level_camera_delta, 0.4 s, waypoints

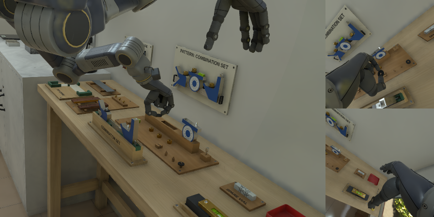R 152 93 679, 0 100 0, 83 0 56, 96, tips 15 -12 123, 21 106 124, 4 106 125, -13 107 122, -28 104 102. L 31 387 977, 0 100 0, -83 0 -56, 8, tips 17 -30 107, 18 -62 109, 7 -44 64, -10 -41 58, -22 -41 53. Base. Camera 534, 4 34 94, 99 -12 0

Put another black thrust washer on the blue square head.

R499500501500500500500 L417519525500501500492t500497498i500505498m500499500r500498499l500499499 B500500500
